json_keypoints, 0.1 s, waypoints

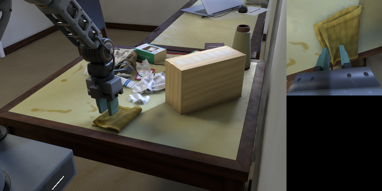R 153 424 770, 7 -1 -100, 98 -18 7, 28. Camera 578 -276 1256, -35 80 -48, 92 38 -4
{"arm": {"points": [144.5, 424.7, 889.5, 129.7, 428.1, 768.0, 176.7, 419.3, 771.5]}}

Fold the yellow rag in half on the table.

{"arm": {"points": [145.0, 422.6, 903.3, 116.5, 428.1, 781.0, 190.5, 414.8, 786.4]}}
